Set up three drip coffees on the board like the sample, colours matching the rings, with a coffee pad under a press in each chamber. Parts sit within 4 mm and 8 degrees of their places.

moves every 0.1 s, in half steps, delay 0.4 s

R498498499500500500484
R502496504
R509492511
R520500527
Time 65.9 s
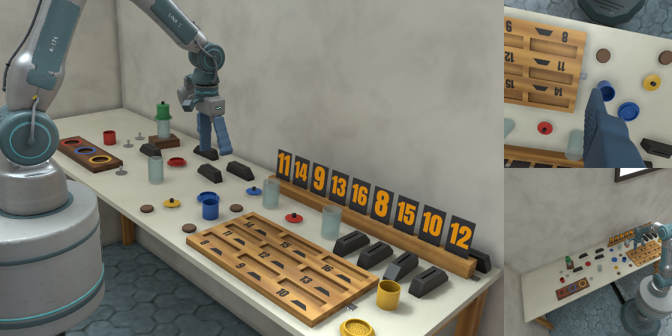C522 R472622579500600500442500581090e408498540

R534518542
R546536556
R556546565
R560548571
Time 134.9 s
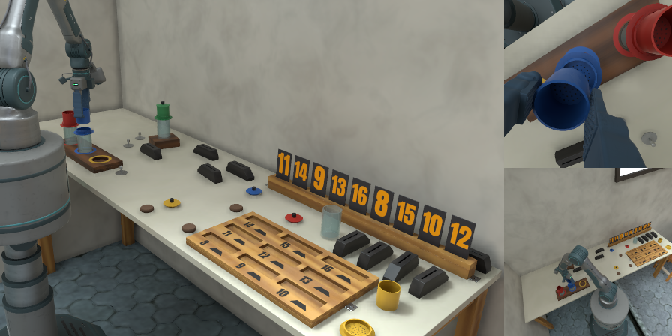C522 R340645733501600499508501600052e329505674

hold
R500498498500500502500
hold
R502502498
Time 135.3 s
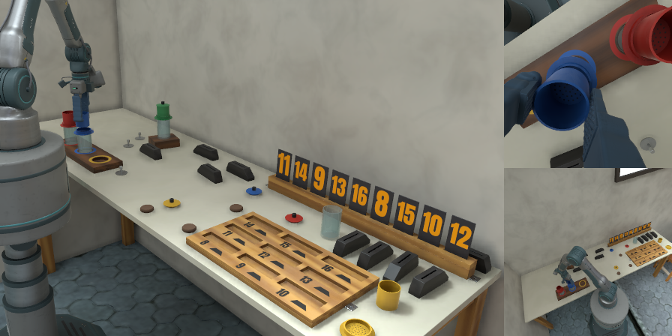C522 R339648734501600500508500600052e329507678

R502510498
R502516498
R502516498
R500514498
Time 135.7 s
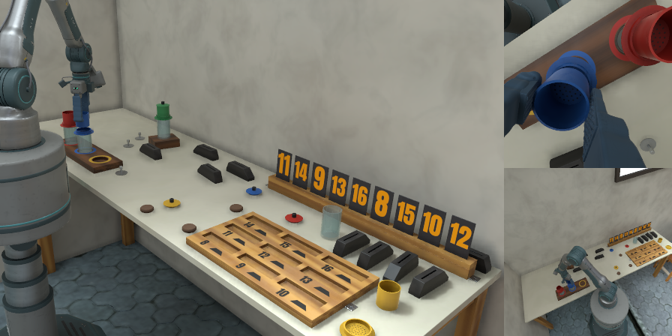C522 R339648734500600500508500600052e329507678

R500512496
R500508496
R500504498
hold
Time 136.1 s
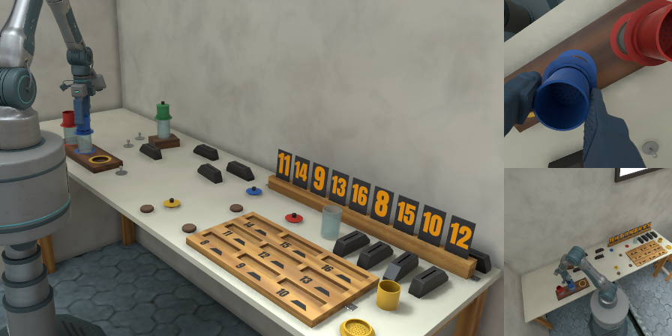C522 R340652734500600500508500600052e330509680

R500500498
hold
hold
hold
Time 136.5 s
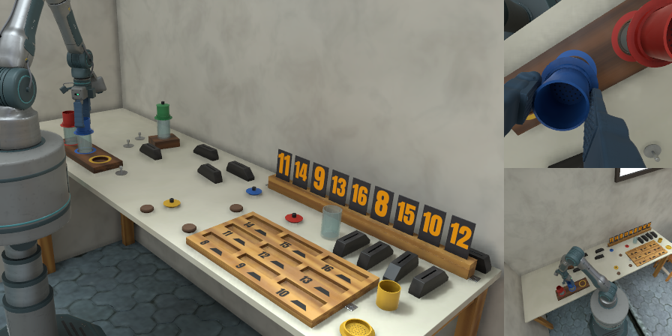C522 R340654734500600500508500600052e330510682

hold
hold
R500496494
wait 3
R500498498500500500514
hold
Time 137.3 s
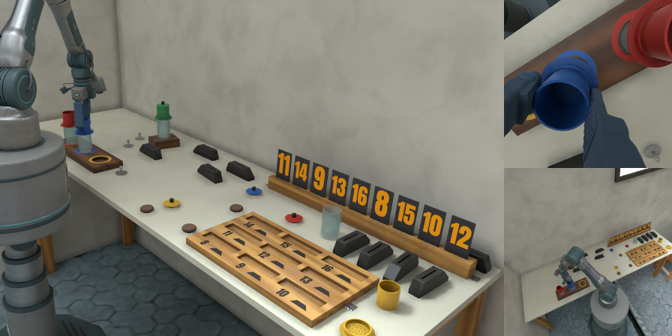C522 R340654734500600500508500600052e330510682

hold
hold
hold
hold
hold
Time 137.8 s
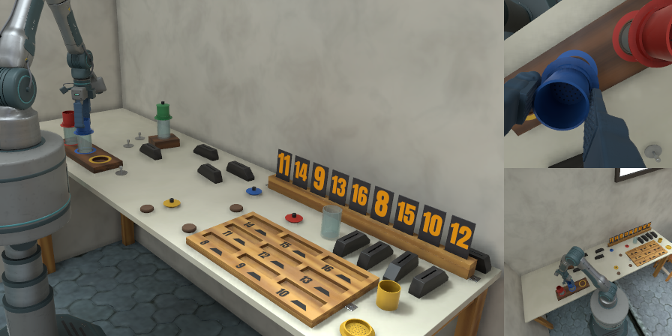C522 R340655734500600500508500600058e330510682

hold
R500482502500500500490
R500466506
R500450504
R504442496
R520442472502502500500
R542454447502506500500
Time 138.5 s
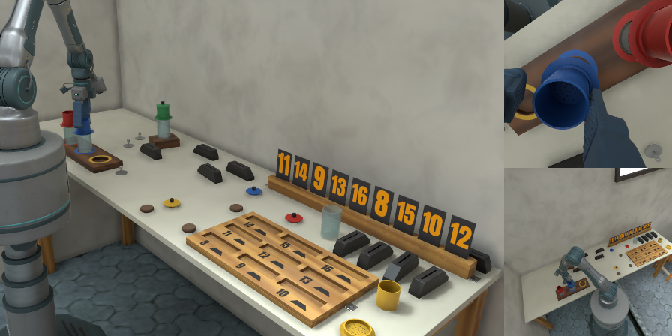C522 R340653734500600500508501600066e330510681

R560478425502510500500
R568500415502510498500
R570512411500510498500
R572514411500510498500
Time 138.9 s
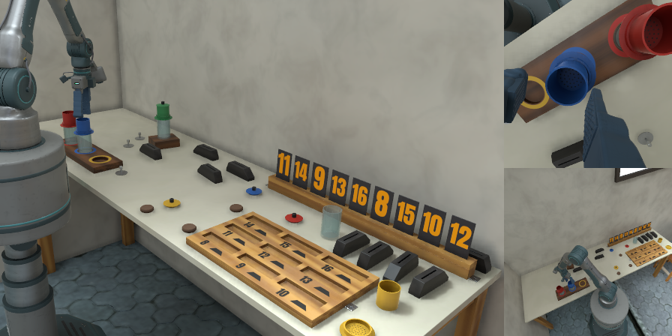C522 R341643733500600500509500600058e330504673

R573514411502512498500
R571514410502512498500
R571514408502510498500
R573514409500510498500
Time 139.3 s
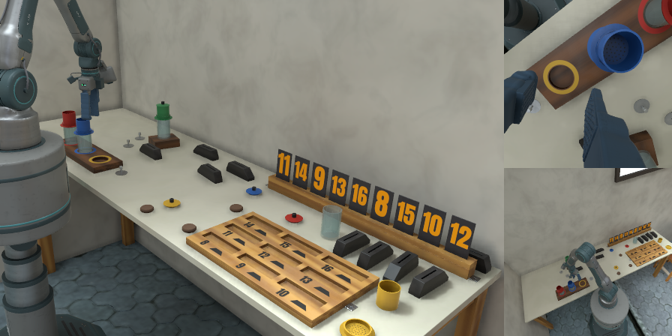C522 R355641716500600502516498599056e335500662

R574514409500512498500
R573516410499512498500
R571516410501510498500
R572514409501510497500
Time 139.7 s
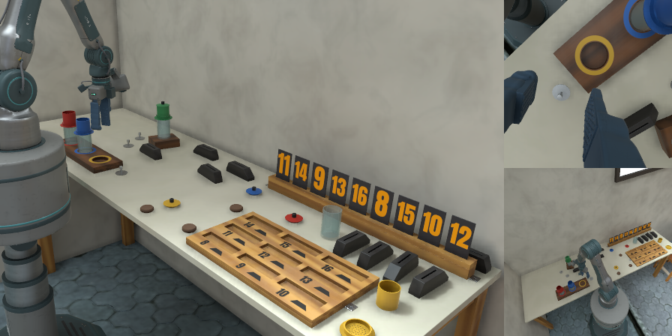C522 R370644697500600504524496597056e342498655

R572514409499512498500
R573516409499512498500
R572516411499510498500
R573514411500510496500
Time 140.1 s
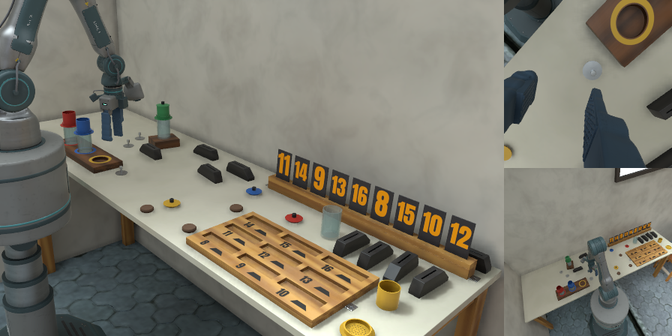C522 R386648679501600505532495595056e352499648

R571514409500510496500
R572516409499512498500
R574516410499512498500
R573516412499510498500
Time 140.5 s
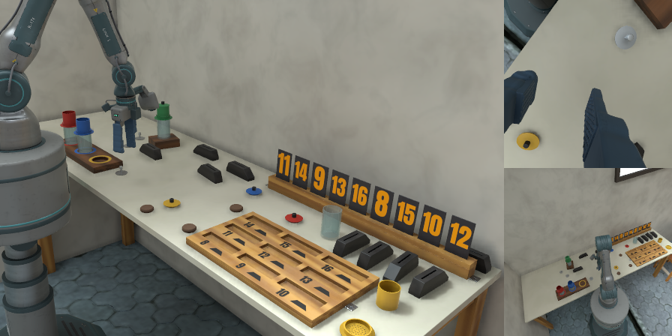C522 R401651660501600507539493592056e362501640

R572514412501510497500
R572514412501512497500
R571516413501512497500
R572516411498510497500
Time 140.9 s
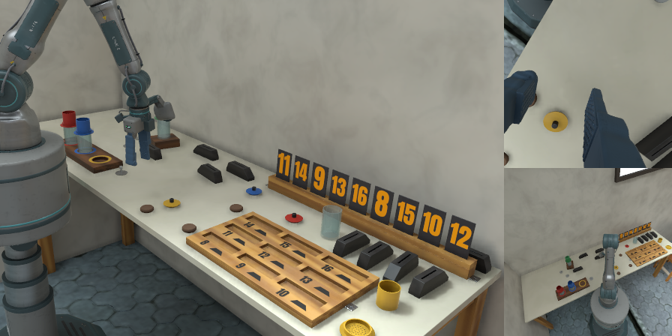C522 R417655641503600508547492588056e372505630

R571514412499510498500
R571514414500512497500
R573516413500512497500
R570518414500510497500
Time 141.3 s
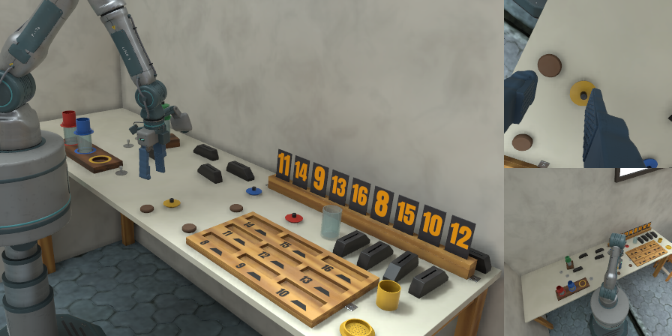C522 R432658622504599509554490584056e382511619

R566528416500510497500
R561540423500510497500
R547552441500512497500
R530556462499512496500
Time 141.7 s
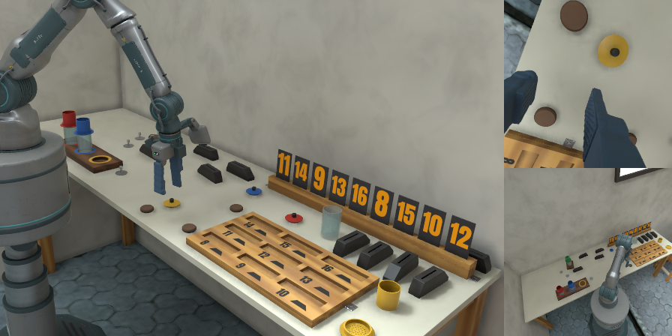C522 R448662603506599510560489579056e390519608

R515548483499508496500
R504534496500506497500
R500516500
hold
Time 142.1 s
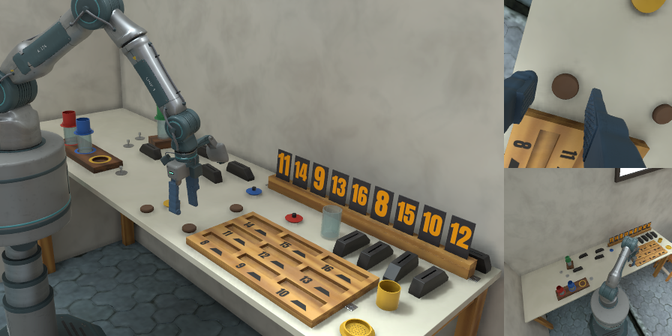C522 R461670587507599511566487574056e398532598

hold
R497498500
R497498500
hold
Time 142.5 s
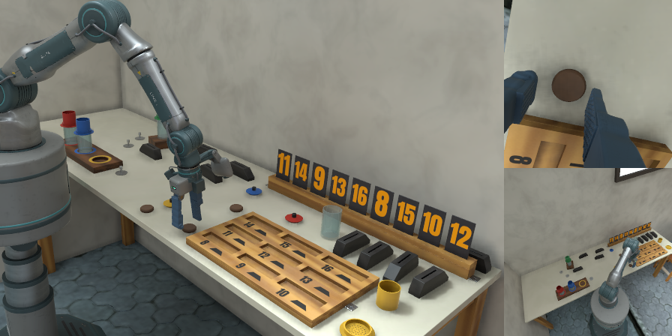C522 R463679585509599510570486571056e402538596

R497496503
R496496504
hold
hold
hold
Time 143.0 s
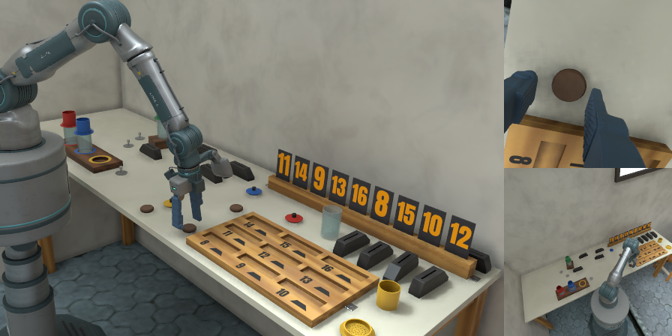C522 R463679585509599510569486571056e402538596

R496506502
R496514504
R497520503
R497522500
R497520500
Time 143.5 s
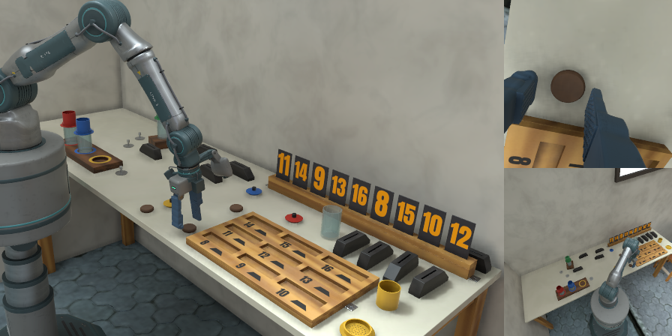C522 R463679585509599510569486571056e402538596

R497512500
R497504500
hold
hold
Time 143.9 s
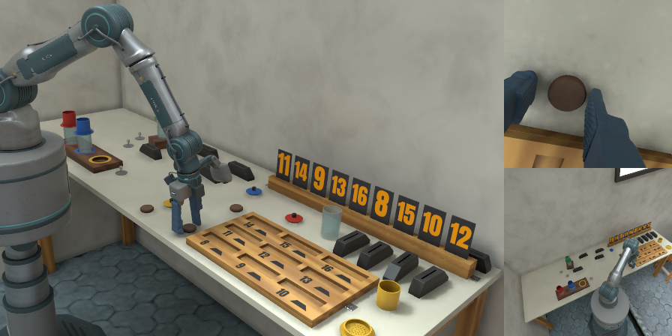C522 R462684586509599510569486571056e404541596

R499502501501502499484
hold
R496502502
hold
